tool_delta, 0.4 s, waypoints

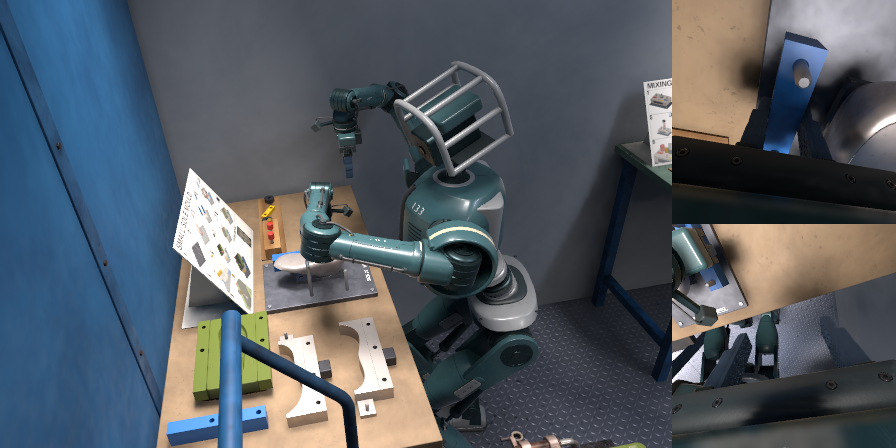R -27 771 1459, 0 100 0, -7 0 100, 78. L -127 974 1307, -10 100 -1, 15 0 -99, 30. Base. Camera 1818, -5 55 83, 100 8 0

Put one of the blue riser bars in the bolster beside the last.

R500500500 L500500500500500499513 B500500500
